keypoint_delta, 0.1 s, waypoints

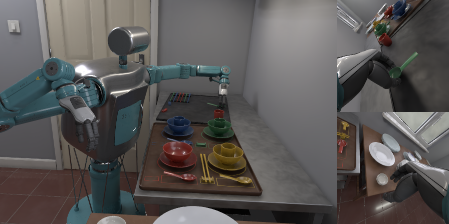R -228 351 694, 0 100 0, 70 0 -72, 48, tips 15 15 124, 21 78 126, 4 78 125. L 351 514 1590, 0 100 -1, 8 1 100, 30, tips 15 -25 124, 21 -70 125, 4 -71 125. Base. Camera 553, 1 34 94, 100 -3 0

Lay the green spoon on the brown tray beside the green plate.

R501501499496499504503499498t500500500m500500500 L500480499498500488502500516t501493499i500506499m500503499 B500500500
